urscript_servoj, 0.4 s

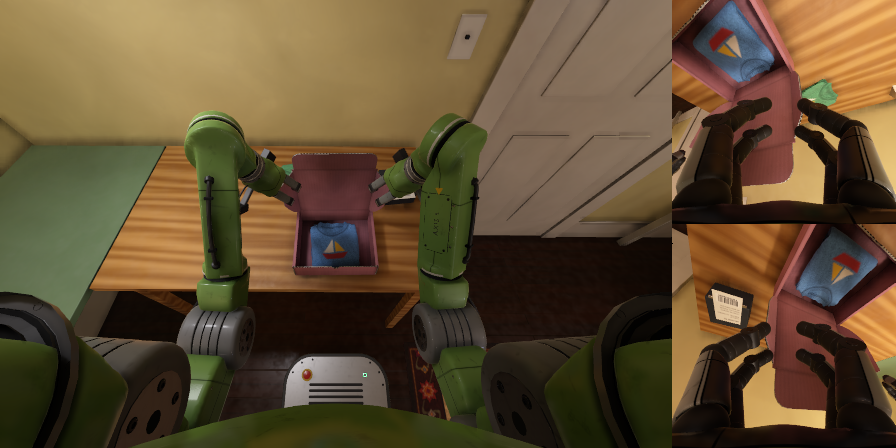R joints -4 -20 77 84 127 152 7, 509 -126 264, 41 19 -89, -48 87 -4, 28, tips 19 -22 146, 18 22 147, -18 22 147, -18 -22 147. L joints -3 -26 86 77 68 -145 -53, 509 132 266, 41 -19 -89, 49 87 4, 27, tips 18 22 146, 18 -21 146, -18 -22 147, -18 22 147. Torso joints 712. Base. Head 0 57. Camera 101 0 745, 54 0 -84, 0 -100 0
servoj([-0.0722, -0.3537, 1.3378, 1.4629, 2.2102, 2.6515, 0.1302]) # right
rq_move(199) # right
set_thumb([0.019, -0.022, 0.146]) # right
set_index([0.018, 0.022, 0.147]) # right
set_middle([-0.018, 0.022, 0.147]) # right
set_ring([-0.018, -0.022, 0.147]) # right
servoj([-0.0564, -0.4464, 1.4962, 1.3357, 1.1837, -2.5302, -0.9252]) # left
rq_move(200) # left
set_thumb([0.018, 0.022, 0.146]) # left
set_index([0.018, -0.021, 0.146]) # left
set_middle([-0.018, -0.022, 0.147]) # left
set_ring([-0.018, 0.022, 0.147]) # left
set_torso([0.712])
set_base([0.000, 0.000, 0.0000])
set_head([0.0003, 0.9985])

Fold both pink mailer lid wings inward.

servoj([-0.0191, -0.2317, 1.3975, 1.2219, 2.2228, 2.6860, -0.0499]) # right
rq_move(198) # right
set_thumb([0.019, -0.022, 0.147]) # right
set_index([0.018, 0.021, 0.147]) # right
set_ring([-0.018, -0.022, 0.146]) # right
servoj([0.0003, -0.2857, 1.5067, 1.1205, 1.2897, -2.5968, -1.0152]) # left
rq_move(198) # left
set_thumb([0.018, 0.023, 0.147]) # left
set_index([0.018, -0.022, 0.146]) # left
set_base([0.000, 0.000, 0.0001])
set_head([0.0016, 0.9984])
